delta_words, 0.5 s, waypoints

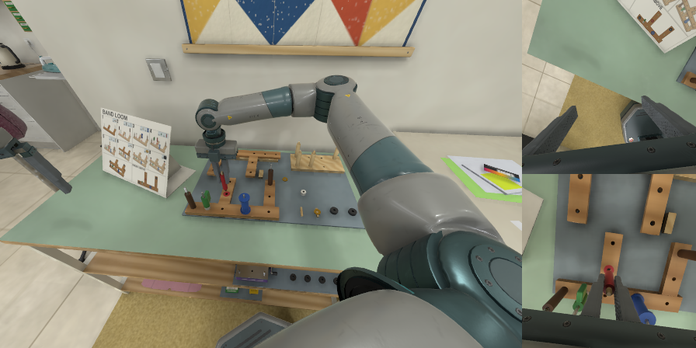R -143 477 472, 0 100 0, 100 0 -8, 19. L -568 337 271, 0 100 0, 88 0 47, 128. Base. Head -28 43. Camera 588, 0 69 73, 100 0 0

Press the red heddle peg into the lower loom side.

R right 1 down 4 tipaway 0 close 19 L right 0 tipaway 0 B500500500
